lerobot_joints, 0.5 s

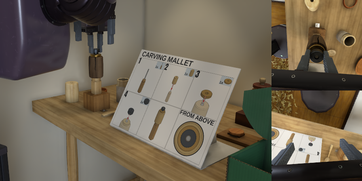R joints 160 26 -119 135 -47 46 -159, 300 -71 331, 0 0 -100, 0 100 0, 110. L joints 123 16 -129 83 -65 34 -135, 559 120 245, 1 0 -100, 95 -32 1, 30. Torso joints 754. Base. Camera -545 -710 470, 83 48 -27, 51 -86 1
{"right_j1.pos": 159.7, "right_j2.pos": 26.0, "right_j3.pos": -119.5, "right_j4.pos": 135.3, "right_j5.pos": -47.2, "right_j6.pos": 46.4, "right_j7.pos": -158.9, "right_grip.pos": 100, "left_j1.pos": 123.0, "left_j2.pos": 16.1, "left_j3.pos": -129.3, "left_j4.pos": 82.6, "left_j5.pos": -64.9, "left_j6.pos": 34.4, "left_j7.pos": -135.3, "left_grip.pos": 27, "t1.pos": 754.5, "forward.pos": 0.0, "left.pos": 0.0, "turn_left.pos": 0.0}

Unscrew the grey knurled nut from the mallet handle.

{"right_j1.pos": 159.9, "right_j2.pos": 26.1, "right_j3.pos": -119.4, "right_j4.pos": 135.3, "right_j5.pos": -47.3, "right_j6.pos": 46.7, "right_j7.pos": -159.0, "right_grip.pos": 100, "left_j1.pos": 118.2, "left_j2.pos": 18.2, "left_j3.pos": -121.3, "left_j4.pos": 79.8, "left_j5.pos": -73.4, "left_j6.pos": 29.7, "left_j7.pos": -77.0, "left_grip.pos": 18, "t1.pos": 752.9, "forward.pos": 0.0, "left.pos": 0.0, "turn_left.pos": 0.0}
